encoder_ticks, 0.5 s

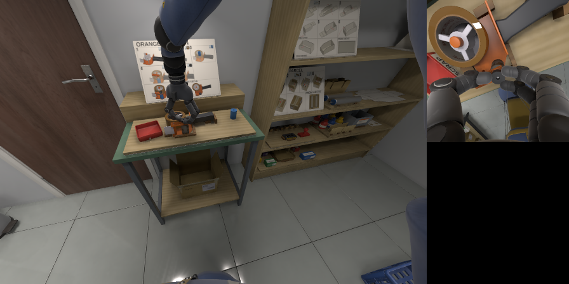R joints 144 -7 -138 100 -27 45 -58, 697 162 89, 0 0 -100, -23 -97 0, 15, tips 0 -22 159, 15 15 160, -15 15 160. Torso joints 446. Base. Camera 140 2 450, 75 3 -66, 4 -100 0
3685,1967,483,3183,1737,2559,1392,15,0,-22,159,15,15,160,-15,15,160,446,0,0,2048

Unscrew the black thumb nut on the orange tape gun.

3743,1899,379,3189,1929,2580,778,0,0,-15,155,15,10,158,-15,9,157,447,0,0,2048
